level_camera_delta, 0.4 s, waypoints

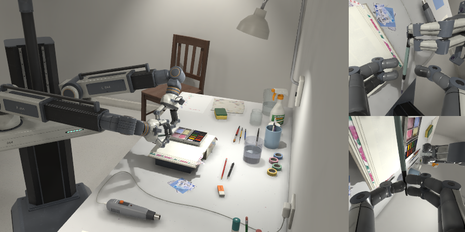R -1 691 1279, 65 46 60, 7 -83 56, 0, tips 0 -11 129, 12 6 130, -12 7 131. L -26 682 1331, -21 78 -59, -73 -53 -43, 25, tips 0 21 129, 12 -21 130, -12 -21 130. Camera 872, 1 43 90, 100 -3 0

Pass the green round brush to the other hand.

R500500500500500500499t500505497i500496498m500495497 L493530480495506492493t500497499i500503500m500503500
